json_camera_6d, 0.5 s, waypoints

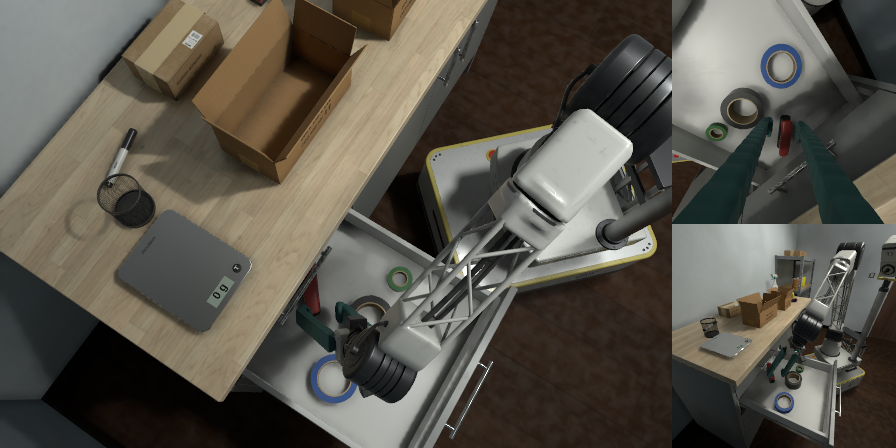R -28 208 1264, -24 -3 97, -97 5 -23, 60. Camera 1377, 0 -30 -96
{"arm": {"position": [-0.028, 0.208, 1.264], "rotation": [0.042, 0.998, 0.043, -0.971, 0.051, -0.234], "gripper": 0.060}}

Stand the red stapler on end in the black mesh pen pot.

{"arm": {"position": [-0.057, 0.199, 1.339], "rotation": [0.042, 0.998, 0.042, -0.971, 0.050, -0.235], "gripper": 0.060}}
